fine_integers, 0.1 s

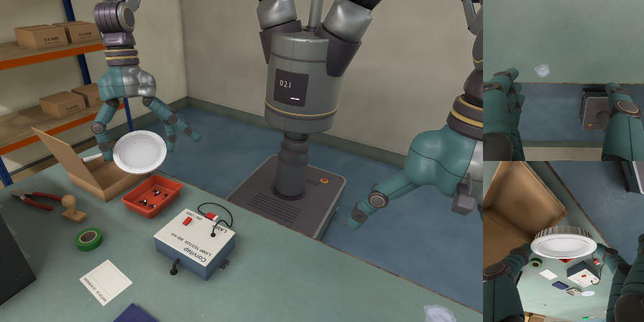R 835 -182 901, 13 17 -98, -74 67 2, 148, tips 0 -89 233, 37 164 206, 0 87 236, -37 169 202. L 823 561 935, 0 0 -100, 1 -100 0, 202, tips 0 120 232, 37 -117 235, 0 -117 235, -37 -117 235. Camera 1321 471 1347, -72 -44 -54, -53 85 2
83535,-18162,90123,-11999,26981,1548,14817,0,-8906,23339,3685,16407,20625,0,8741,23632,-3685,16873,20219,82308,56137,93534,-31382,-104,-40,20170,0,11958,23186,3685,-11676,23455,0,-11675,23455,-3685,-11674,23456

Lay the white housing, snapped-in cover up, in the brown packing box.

84670,-23744,89621,-11777,27485,1025,13331,0,-8072,23428,3685,16402,20631,0,7557,23734,-3685,16891,20201,82332,56146,93517,-31378,-108,-38,20170,0,11933,23203,3685,-11691,23447,0,-11691,23447,-3685,-11691,23447
